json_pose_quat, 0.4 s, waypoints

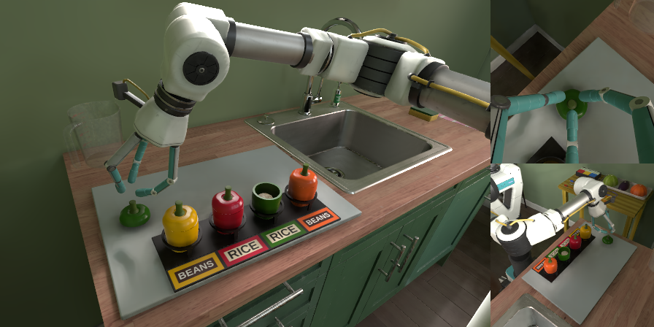R 542 253 98, 33 35 -88, 33 -91 -24, 22, tips 0 -17 199, 15 9 199, -15 9 199. Camera 54 297 444, 73 -43 -53, -48 -88 6
{"arm": {"position": [0.542, 0.253, 0.098], "rotation": [0.152, -0.959, -0.142, -0.194], "gripper": 0.022, "thumb": [0.000, -0.017, 0.199], "index": [0.015, 0.009, 0.199], "middle": [-0.015, 0.009, 0.199]}}

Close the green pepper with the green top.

{"arm": {"position": [0.541, 0.255, 0.059], "rotation": [0.155, -0.957, -0.143, -0.197], "index": [0.015, 0.008, 0.199], "middle": [-0.015, 0.008, 0.199]}}
